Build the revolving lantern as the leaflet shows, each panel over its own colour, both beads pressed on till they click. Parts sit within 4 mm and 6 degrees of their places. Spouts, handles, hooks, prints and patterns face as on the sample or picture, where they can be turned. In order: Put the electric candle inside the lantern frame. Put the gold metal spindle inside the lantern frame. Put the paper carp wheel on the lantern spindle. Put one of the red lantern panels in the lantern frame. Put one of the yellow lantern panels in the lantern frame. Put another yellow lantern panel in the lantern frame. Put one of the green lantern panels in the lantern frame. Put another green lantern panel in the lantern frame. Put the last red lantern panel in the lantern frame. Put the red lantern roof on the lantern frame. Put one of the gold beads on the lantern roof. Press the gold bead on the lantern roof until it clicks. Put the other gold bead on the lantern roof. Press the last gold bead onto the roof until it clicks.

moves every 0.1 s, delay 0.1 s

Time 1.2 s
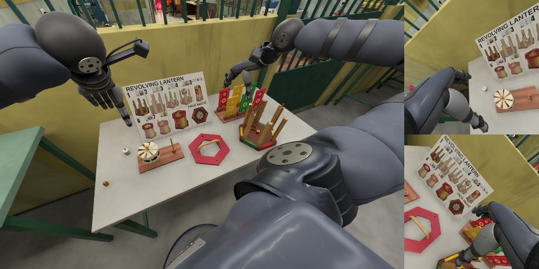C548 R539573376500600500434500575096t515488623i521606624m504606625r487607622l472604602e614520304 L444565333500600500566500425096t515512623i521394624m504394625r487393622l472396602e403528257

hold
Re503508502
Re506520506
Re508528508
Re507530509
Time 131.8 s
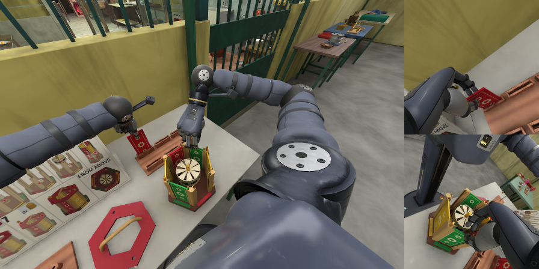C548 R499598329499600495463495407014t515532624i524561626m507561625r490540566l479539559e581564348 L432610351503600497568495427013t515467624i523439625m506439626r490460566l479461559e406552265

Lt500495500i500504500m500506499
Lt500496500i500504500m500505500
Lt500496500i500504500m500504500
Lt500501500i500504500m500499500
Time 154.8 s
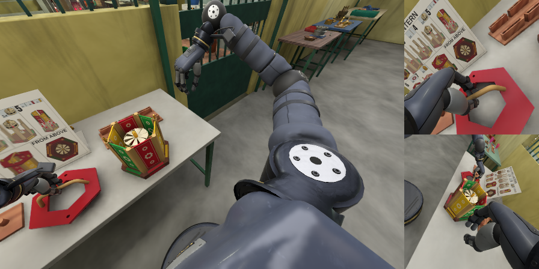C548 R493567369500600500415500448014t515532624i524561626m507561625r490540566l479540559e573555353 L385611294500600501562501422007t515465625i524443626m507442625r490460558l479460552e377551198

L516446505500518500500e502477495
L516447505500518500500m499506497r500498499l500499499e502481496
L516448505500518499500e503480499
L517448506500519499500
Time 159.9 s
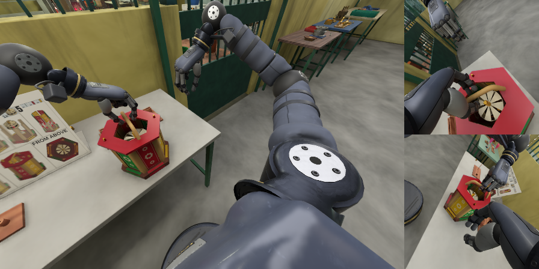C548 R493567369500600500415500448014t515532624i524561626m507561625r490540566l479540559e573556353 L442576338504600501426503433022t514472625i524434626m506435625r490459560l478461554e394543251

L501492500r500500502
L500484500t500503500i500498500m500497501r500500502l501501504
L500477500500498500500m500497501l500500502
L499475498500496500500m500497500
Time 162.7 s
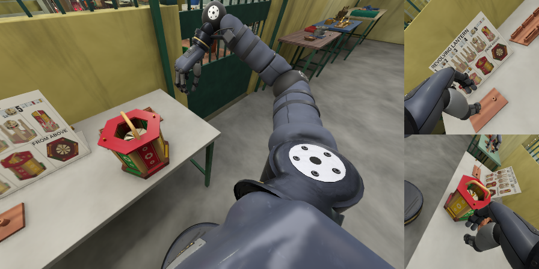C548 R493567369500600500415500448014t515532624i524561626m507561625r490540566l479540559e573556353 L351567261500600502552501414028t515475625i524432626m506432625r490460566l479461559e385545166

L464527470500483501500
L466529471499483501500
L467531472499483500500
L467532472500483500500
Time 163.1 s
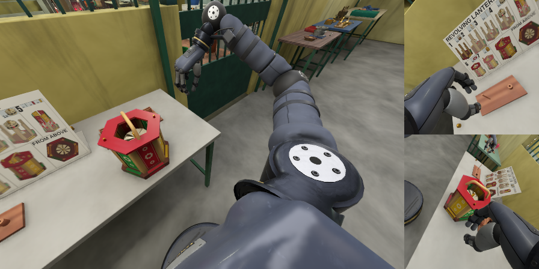C548 R493567369500600500415500448014t515532624i524561626m507561625r490540566l479540559e573556353 L335578248500600501572501431028t515475625i524432626m506432625r490460566l479461559e388549160

L466532471500483500500
L466531472500483501500
L467531472499483501500
L467531472499483500500
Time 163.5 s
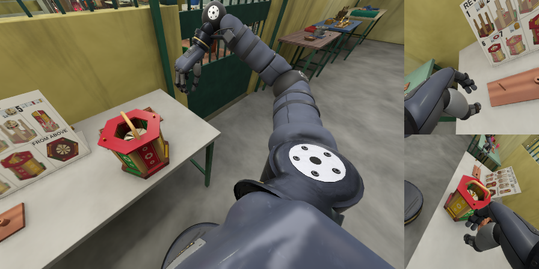C548 R493567369500600500415500448014t515532624i524561626m507561625r490540566l479540559e573556353 L320592235500600501587501451028t515475625i524432626m506432625r490460566l479461559e389551158

Re500500501 L467531472500483500500e497500506
L467531472500483500500e496500508
L467530472500484501500e493503512
L468531473499484501500e491505515
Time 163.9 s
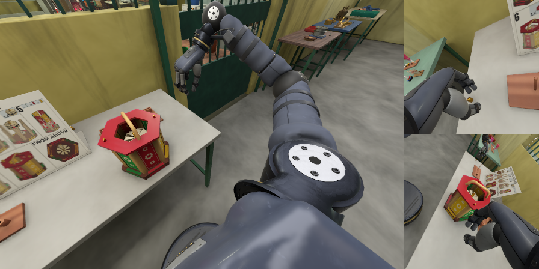C548 R493568369500600500415500448014t515532624i524561626m507561625r490540566l479540559e573556353 L306606223500600501597500475028t515475625i524432626m506432625r490460566l479461559e387552160

L472526477500485500500e492503515
L477521481500488500500
L484514487500492501500
L491509492499495501500
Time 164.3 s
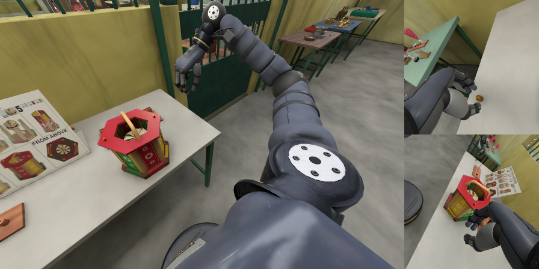C548 R493567369500600500415500448014t515532624i524561626m507561625r490540566l479540559e573556353 L294617213501600501600499496028t515475625i524432626m506432625r490460566l479461559e384554167

L496504496
hold
L500500500500500500500
hold
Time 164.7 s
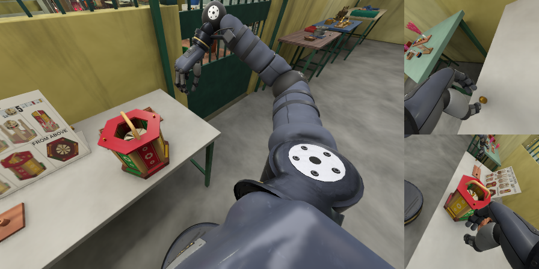C548 R493567369500600500415500448014t515532624i524561626m507561625r490540566l479540559e573556353 L291620210500600500600500501028t515475625i524432626m506432625r490460566l479461559e383555169

L500501500
L500507500
L500514500
L500520500
L500522501
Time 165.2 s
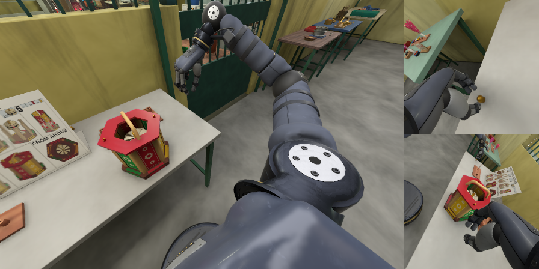C548 R493567369500600500415500448014t515532624i524561626m507561625r490540566l479540559e573556353 L291624210500600500600500501028t515475625i524432626m506432625r490460566l479461559e383555170

L500518501
L500511500
L501505500
hold
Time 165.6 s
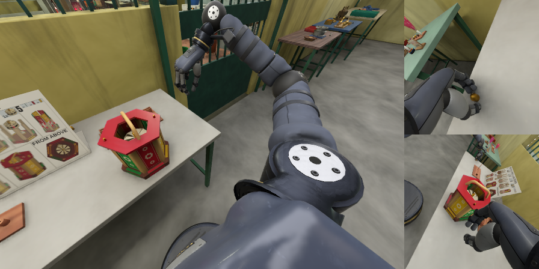C548 R493567369500600500415500448014t515532624i524561626m507561625r490540566l479540559e573556353 L291631211500600500600500501028t515475625i524432626m506432625r490460566l479461559e382558172

L500500500
Lt500495500i500506500m500504500
Lt500494500m500505500
Lt500494500i500507500m500505500
Lt500495500i500507500m500505500
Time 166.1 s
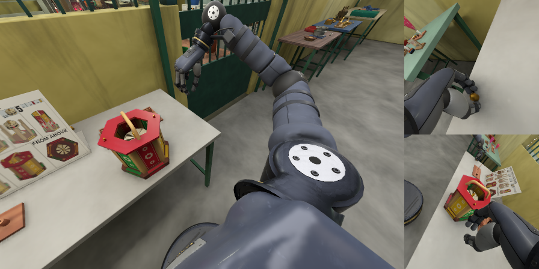C548 R493567369500600500415500448014t515532624i524561626m507561625r490540566l479540559e573556353 L291631211500600500600500501021t515472625i524436626m506434625r490460566l479461559e382558172

Lt500495500i500507500m500505500
Lt500495500i500507499m500505500
Lt500500499i500502499m500505500
Lt500497499i499504499m500501500
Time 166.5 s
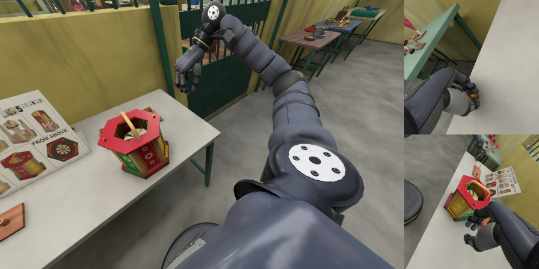C548 R493567369500600500415500448014t515532624i524561626m507561625r490540566l479540559e573556353 L291631211500600500600500501011t515468625i524442626m506440626r490460566l479461559e382558172

Lt501492498i499505499m500502499r500500499
Lt501487497i499507498m500502498r500500497l501500497
Li499506498m500503498
Li498507498m500504498r500500497
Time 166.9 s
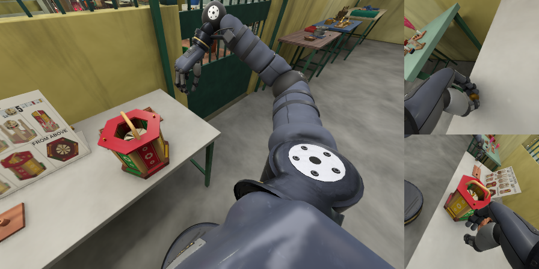C548 R493567369500600500415500448014t515532624i524561626m507561625r490540566l479540559e573556353 L291631211500600500600500501010t515467625i524444626m506441625r490460565l479461559e382558172

Lr500500497l501500498
Ll500500498
Lt502491498i499506498r500500497l500500498
L500499500r500500497l500500498
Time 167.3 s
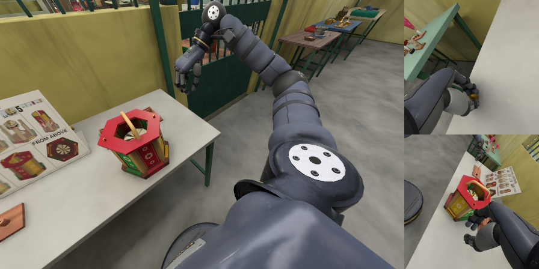C548 R493567369500600500415500448014t515532624i524561626m507561625r490540566l479540559e573556353 L291631211500600500600500501009t514467625i524444626m506441625r490460561l479461555e382558172

L500492500m500503499l500499498
L501484501r500499498
L509477507501501500500
L518474514500503500500
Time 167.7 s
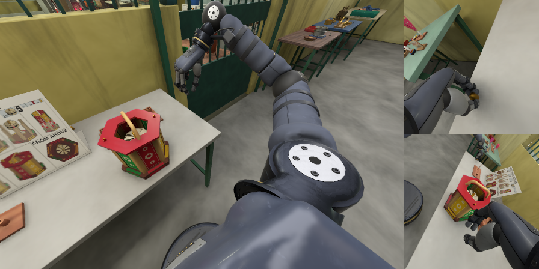C548 R493567369500600500415500448014t515532624i524561626m507561625r490540566l479540559e573556353 L291628211500600500600500501009t515467625i524444626m507441625r490460559l479460553e382557171

L526472522500506500500r499499499l500499499
L531471526500507500500
L534471528500507499500t502489497m499504499r499499499
L534471529500507499500t502488496i498507497m499505498r500499499
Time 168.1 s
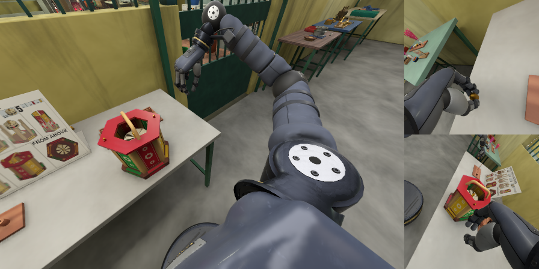C548 R493567369500600500415500448014t515532624i524561626m507561625r490540566l479540559e573556353 L301616219499600500600501494009t515467625i524444626m507441625r490458557l478459552e385554164

L534471529500507500500l500500499
L534471528500507500500r500499499
L534471528500507499500e501493500
L533471529500507499500e499493504
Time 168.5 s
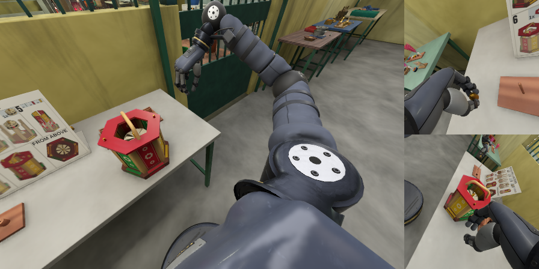C548 R493567369500600500415500448014t515532624i524561626m507561625r490540566l479540559e573556353 L316603232499600500599501483009t515466625i524444626m506441625r490457557l478459551e387552161

L533472529500507499500e498493505
L534473529500507499500
L535473530500508499500t502489497m500504498l500499500
L536475530500508500500t502490497i499506498m500503498
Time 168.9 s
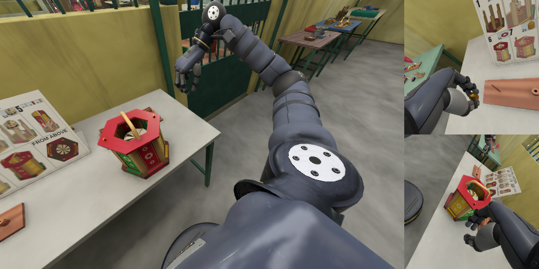C548 R493567369500600500415500448014t515532624i524561626m507561625r490540566l479540559e573556353 L331591244500600500596500473009t515466624i524444626m506441625r490457556l478459551e386549162

L537479531500507500500t502491498m500503499
L538483532500507499500l501500500
L539487533500508499500i498506498e493488519
L539491533500508500500t502490497e493487522
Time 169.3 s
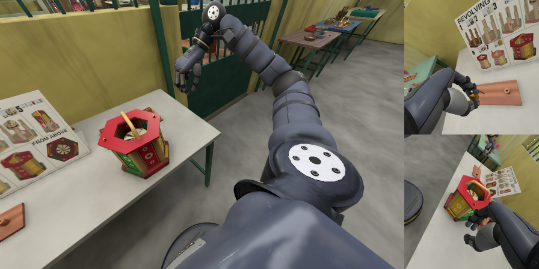C548 R493567369500600500415500448014t515532624i524561626m507561625r490540566l479540559e573556353 L347582257500600500593500463009t515467625i525444626m506441625r490457556l478458551e383547169

L540494533500507500500e492492525
L540497534500507500500e492493529
L540500534500507500500e493491532
L540500534500507499500
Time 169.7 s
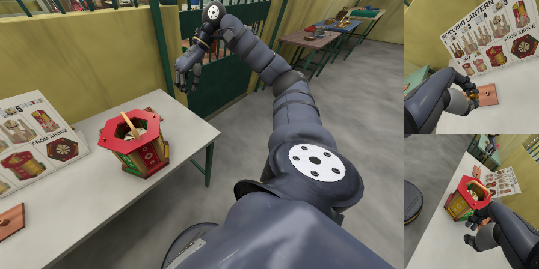C548 R493567369500600500415500448014t515532624i524561626m507561625r490540566l479540559e573556353 L364579272499600500588501453009t515466625i524444626m506441625r490457556l478458551e380542180

L541500534501507499500
L540500534501507500500
L540500534500507500500
L541500534500507499500e501491541
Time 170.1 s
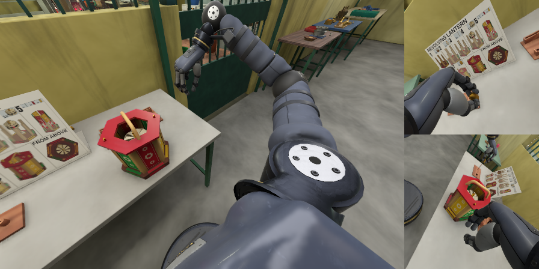C548 R493567369500600500415500448014t515532624i524561626m507561625r490540566l479540559e573556353 L381579287500600501583501444009t515466625i524444626m506441625r490457556l478458551e378539195

L541500534500507499500e504489542
L540499534500507500500e506491543
L540500534500507500500e509492544
L540500533501507500500
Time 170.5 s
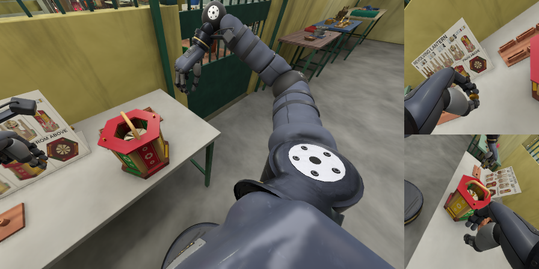C548 R493567369500600500415500448014t515532624i524561626m507561625r490540566l479540559e573556353 L399579302500600500576500435009t515466625i524444626m506441625r490457556l478458551e379535214

L539500533501507500500
L538500532500507500500
L534500528500506500500
L528499523501505500500
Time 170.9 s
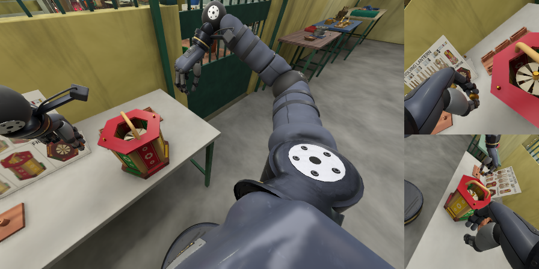C548 R493567369500600500415500448014t515532624i524561626m507561625r490540566l479540559e573556353 L416579316500600500569500428009t515466625i524444626m506441625r490457556l478458551e385533232

L519500515501503500500
L511500509500502500500e506497510
L504500504e503496504
hold
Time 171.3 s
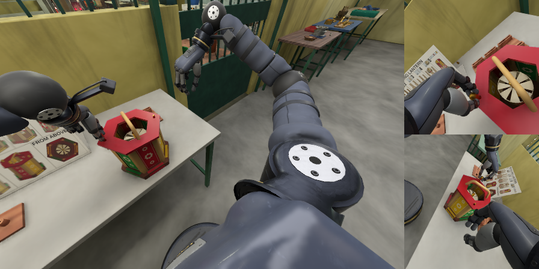C548 R493567368500600500415500448014t515532624i524561626m507561625r490540566l479540559e573556353 L425579323500600500565500424009t515466625i524443626m506441625r490457556l478458551e389533241

hold
hold
L499501499
L499503499
L499505499
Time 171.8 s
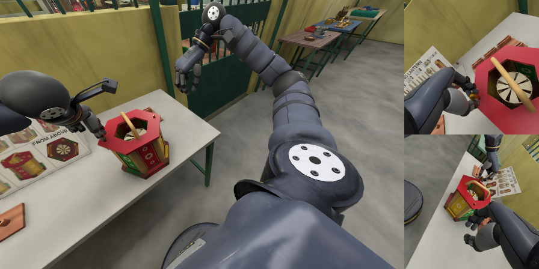C548 R493567369500600500415500448014t515532624i524561626m507561625r490540566l479540559e573556353 L425579324500600500565500424009t515466625i524443626m506441625r490457556l478458551e390533241

L500505500
L500504500
L500504500t501490497i498507498m500504498
Lt501489497
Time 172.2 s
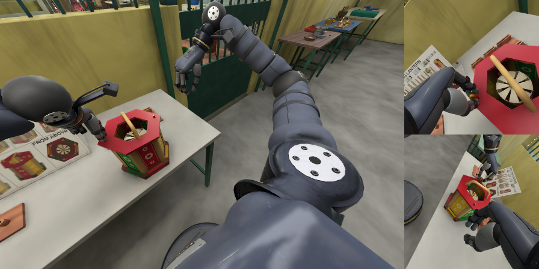C548 R493567369500600500415500448014t515532624i524561626m507561625r490540566l479540559e573556353 L425581324500600500565500424009t515466625i524444626m506441625r490457556l478458551e389534242

Li498508497m500505498
hold
hold
L500501499t501487496
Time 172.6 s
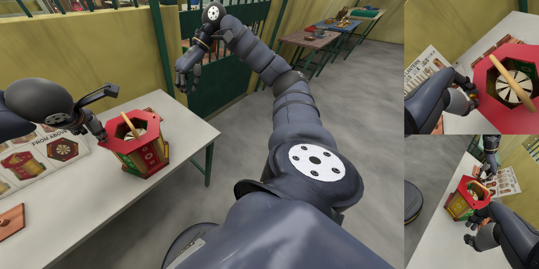C548 R493568368500600500415500448014t515532624i524561626m507561625r490540566l479540559e573556353 L425582324500600500565500424009t515466625i524444626m506442625r490457556l478458551e389534241

Li498508497
L499502499
L499502499t501490497i499506498m500504498
Lt500497499i500502499m500501499
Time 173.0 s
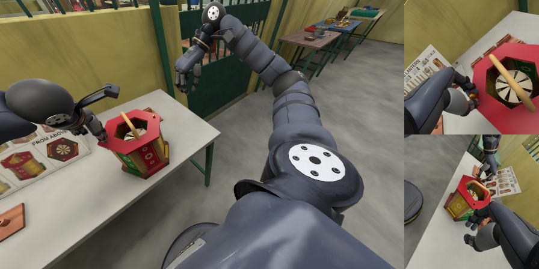C548 R493567369500600500415500448014t515532624i524561626m507561625r490540566l479540559e573556353 L425582324500600500565500424009t515466625i524443626m506441625r490457556l478458551e389534241

Lt500501500i500499500m500499500
Lt500502500i500498500m500498500
Lt500503500i499497500m500497500
Lt500504500i499496500m500496500
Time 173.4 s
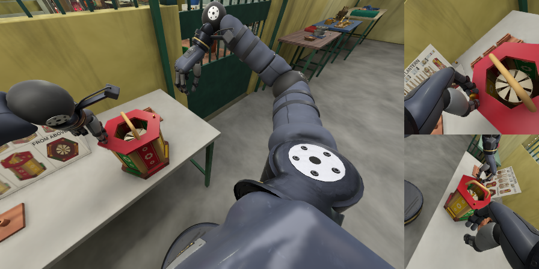C548 R493567368500600500415500448014t515532624i524561626m507561625r490540566l479540559e573556353 L425583323500600500565500424012t515468625i524442626m506440625r490457556l478458551e389534241

L500500500t500504500i500493499r500501502l501502502
Lt500501500i500495499r500502506l500501503
Li500497500r500501505l501502506
Li499500500r500501503l500501505
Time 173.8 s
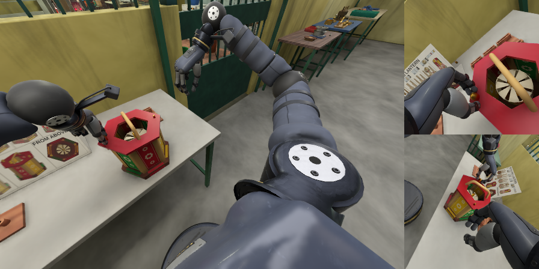C548 R493567369500600500415500448014t515532624i524561626m507561625r490540566l479540559e573556353 L425583323500600500565500424021t515472625i524435625m506436625r490458558l479459553e389534242

L500499500i500501500r500500502l500501502
L500493500r500500502l500500502
L500487500r500500502
L501486499r500500502
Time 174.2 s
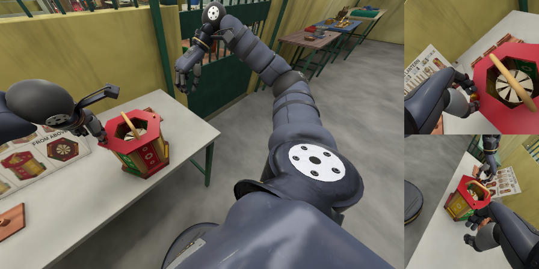C548 R493567369500600500415500448014t515532624i524561626m507561625r490540566l479540559e573556353 L425582324500600500565500424020t515471625i524435625m506436625r490459563l478461557e389534241

L501489499r500500502l500500501
L500494500
Lr500501501
Lr500501501l501500501
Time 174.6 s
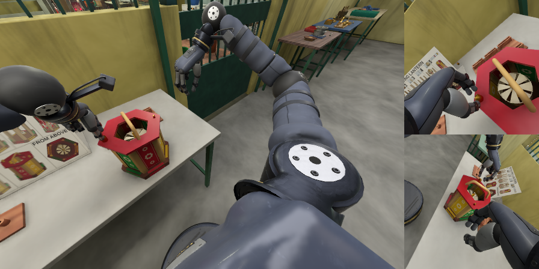C548 R493567369500600500415500448014t515532624i524561626m507561625r490540566l479540559e573556353 L425577323500600500565500424020t515471625i524435625m506436625r490459565l478460559e390532241

Lt500495500i500504500m500504500
Lt500494500i500505500m500505500
Lt500494500i500505500m500505500
Lt500495500i500505500m500505500
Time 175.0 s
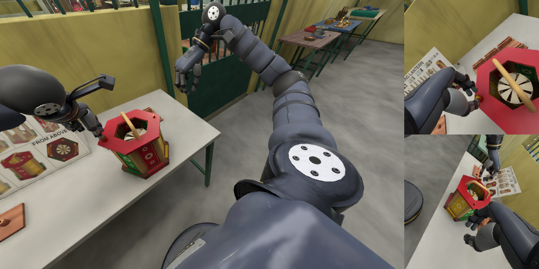C548 R493567369500600500415500448014t515532624i524561626m507561625r490540566l479540559e573556353 L425577323500600500565500424012t515466625i524439625m506440625r490460566l479461560e390532241

Lt500495500i500505500m500505500
Lt500495500i500505500m500505500
Lt500494500i500506500m500505500
Lt500496500m500503500
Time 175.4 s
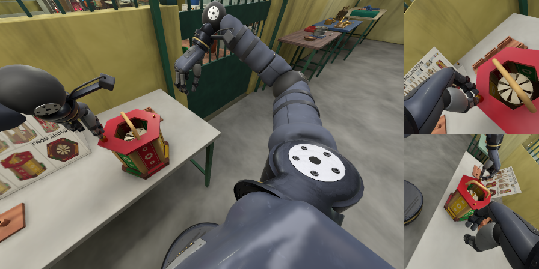C548 R493567369500600500415500448014t515532624i524561626m507561625r490540566l479540559e573556353 L425577323500600500565500424001t515461625i524445626m506446626r490460566l479461560e390532241

Lt500494498i499503499m500503499r500500499l500500499
L500502500t500490497i499505498m500505498r500500497l500500497
L500505500t501488495i498506497m500506497
L500508500t500496499i500502499m500502499r500500497
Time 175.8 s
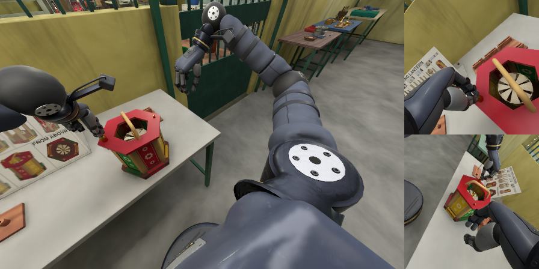C548 R493567369500600500415500448014t515532624i524561626m507561625r490540566l479540559e573556353 L425578324500600500565500424000t515456624i524448625m506449625r490460564l479460558e390532241

L500509499r500500497l500500498
L500511500t500494498i499503499m500502499l500500498
L500514500r500499498l500499498
L500516501
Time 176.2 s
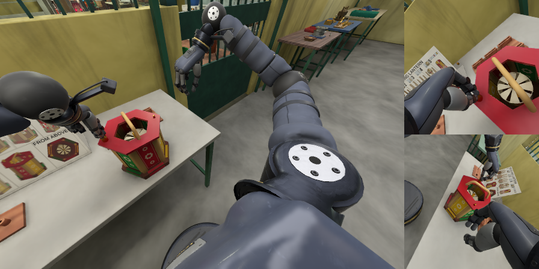C548 R493567369500600500415500448014t515532624i524561626m507561625r490540566l479540559e573556353 L425579324499600501565501424000t516456624i524448625m506449624r490460561l479460555e389533242

L500518501
L500521501
L500522501
hold
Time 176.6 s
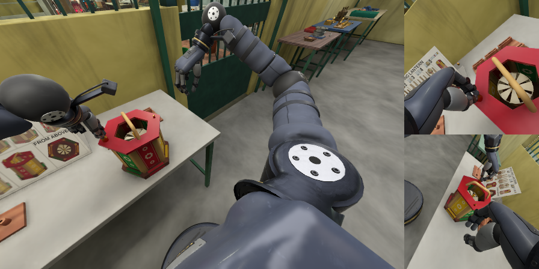C548 R493567369500600500415500448014t515532624i524561626m507561625r490540566l479540559e573556354 L424579324499600503565503424000t516456624i524447625m506449624r490459560l478459555e388534242

hold
L500518501
L500514501e501500501
L500508501
L500502501
L500498501
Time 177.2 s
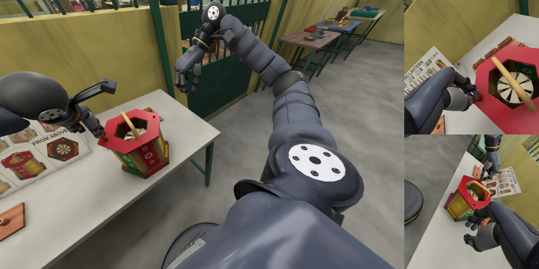C548 R493567369500600500415500448014t515532624i524561626m507561625r490540566l479540559e573556353 L425579324499600501565501424000t516456624i524447625m506449624r490459560l478459555e389532242

L500497501t500496498i499503499
L500497501t500499500i500501500m500501500r500500501l500500501
Lt500505500i500495500m500495500r500500502l500500502
Lt500513500i500488500m500487500r500501503
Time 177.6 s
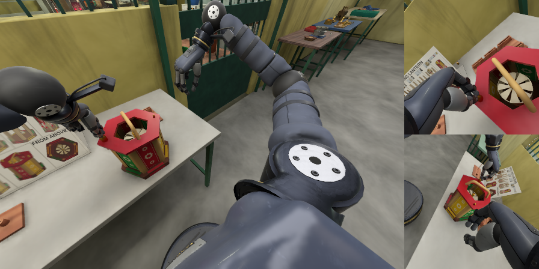C548 R493567369500600500415500448014t515532624i524561626m507561625r490540566l479540559e573556353 L425578323500600500565500424000t515457624i523448625m507449625r490459560l478459555e390532241

Lr500501503l500500502
Lt500510500r500500502
Lr500500502l500500502
Lr500500502
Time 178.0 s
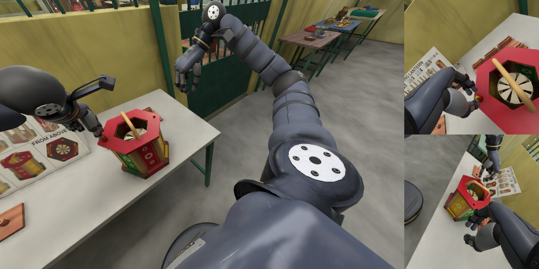C548 R493567369500600500415500448014t515532624i524561626m507561625r490540566l479540559e573556353 L425577324500600500565500424017t515469624i523436625m507437625r490460564l478459557e390532241

L500501499
L500506499l501501501
L500511500
L500513500
